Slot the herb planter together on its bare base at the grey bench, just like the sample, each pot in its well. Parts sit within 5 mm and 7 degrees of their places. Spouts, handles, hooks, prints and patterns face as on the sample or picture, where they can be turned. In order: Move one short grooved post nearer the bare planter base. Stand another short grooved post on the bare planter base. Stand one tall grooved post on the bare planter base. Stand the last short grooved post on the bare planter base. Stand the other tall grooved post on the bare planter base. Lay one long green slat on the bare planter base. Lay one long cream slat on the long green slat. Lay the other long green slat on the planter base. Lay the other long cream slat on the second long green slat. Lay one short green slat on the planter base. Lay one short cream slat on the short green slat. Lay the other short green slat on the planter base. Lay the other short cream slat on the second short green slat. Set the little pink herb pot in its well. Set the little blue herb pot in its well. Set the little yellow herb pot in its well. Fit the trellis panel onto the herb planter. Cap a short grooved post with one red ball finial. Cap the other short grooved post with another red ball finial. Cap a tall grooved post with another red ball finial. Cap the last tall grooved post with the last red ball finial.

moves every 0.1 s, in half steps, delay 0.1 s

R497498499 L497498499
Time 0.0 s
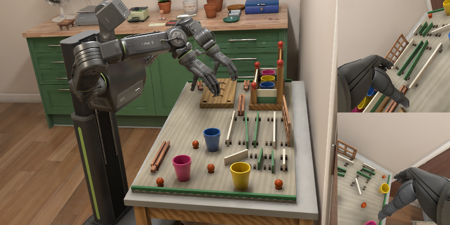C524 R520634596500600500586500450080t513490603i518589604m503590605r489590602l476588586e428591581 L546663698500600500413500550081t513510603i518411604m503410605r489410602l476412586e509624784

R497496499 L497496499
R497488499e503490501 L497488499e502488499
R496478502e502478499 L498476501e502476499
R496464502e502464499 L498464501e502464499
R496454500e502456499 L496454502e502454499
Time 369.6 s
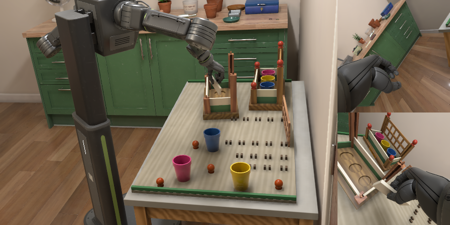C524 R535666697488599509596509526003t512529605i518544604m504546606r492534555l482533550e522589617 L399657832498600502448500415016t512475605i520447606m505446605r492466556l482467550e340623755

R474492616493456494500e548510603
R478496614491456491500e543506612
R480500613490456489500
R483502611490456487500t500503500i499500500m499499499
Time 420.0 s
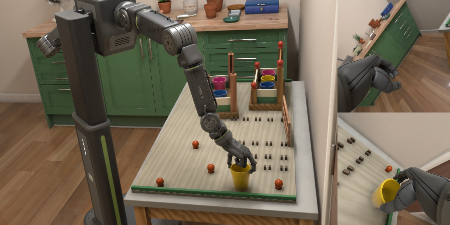C524 R545696564500600500592500460066t515501604i518583606m503576605r492534555l482533550e501586597 L399657832498600502448501415016t512475605i520447606m505446605r492466556l482467550e340623755

Rt499506500i500497500m501492499
Rt499508500i500497500
Rt499509501i500497500m500493500
hold
R499496503
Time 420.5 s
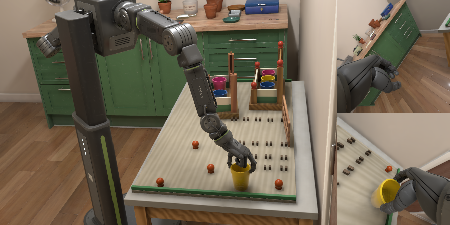C524 R545696564500600500592500460064t515501604i518579606m504575605r492534555l482533550e501587597 L399657832498600502448501415016t512475605i520447606m505446605r492466556l482467550e340623755

R501480502
R500462500
R500446500
R498442501
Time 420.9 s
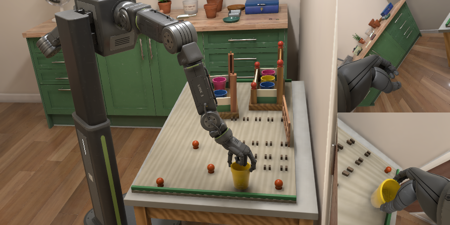C524 R545694564500600499592500460063t515501605i518578606m504576606r492534555l482533550e501584596 L399657832498600502448501415016t512475605i520447606m505446605r492466556l482467550e340623755

R499458503
hold
hold
hold
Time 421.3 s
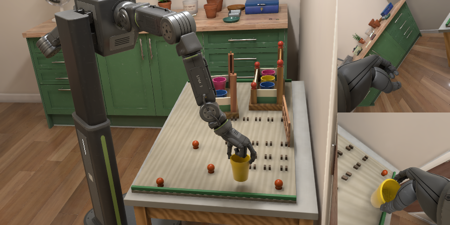C524 R545686564500600499592500460063t515501605i518578606m504576606r492534555l482533550e501576596 L399657832498600502448501415016t512475605i520447606m505446605r492466556l482467550e340623755

R498498501
hold
Re494498496
hold
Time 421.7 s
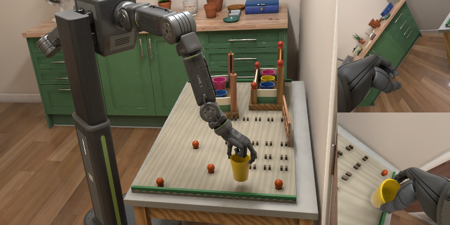C524 R545686564500600500592500460063t515501605i518578606m504576606r492534555l482533550e501576596 L399657832498600502448501415016t512475605i520447606m505446605r492466556l482467550e340623755

Re487500491
hold
R507490506500498500500e484496490
R520476515500492500500
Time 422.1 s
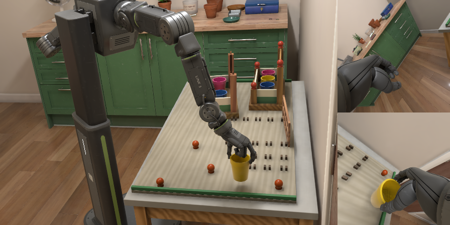C524 R545686564500600500592500460063t515501605i518578606m504576606r492534555l482533550e499576595 L399657832498600502448501415016t512475605i520447606m505446605r492466556l482467550e340623755

R538456529500484500500
R557432542500474500500
R570418556500468500500
R576412568502466499500
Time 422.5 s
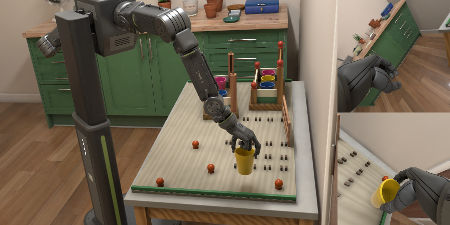C524 R551680568500600500595500468063t515501605i518578606m504576606r492534555l482533550e497572594 L399657832498600502448501415016t512475605i520447606m505446605r492466556l482467550e340623755

R575414580501464497500
R569420592501464497500
R561426599499464498500
R555432609500464500500
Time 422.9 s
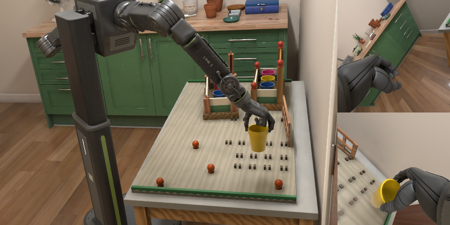C524 R565664583500600500600500492063t515501605i518578606m504576606r492534555l482533550e491566592 L399657832498600502448501415016t512475605i520447606m505446605r492466556l482467550e340623755

R549440616502464499500
R546446622502464499500
R538452626502464499500
R533456628502464499500
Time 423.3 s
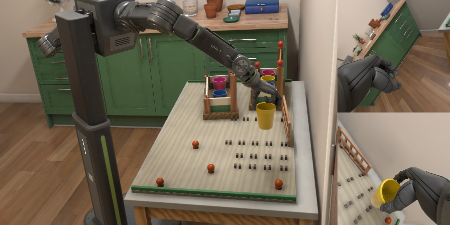C524 R574655600500600500599500512063t515501605i518578606m504576606r492534555l482533550e492566592 L399657832498600502448501415016t512475605i520447606m505446605r492466556l482467550e340623755

R527460629502464499500
R521464631502464499500
R517468631502464499500
R511472634502464499500
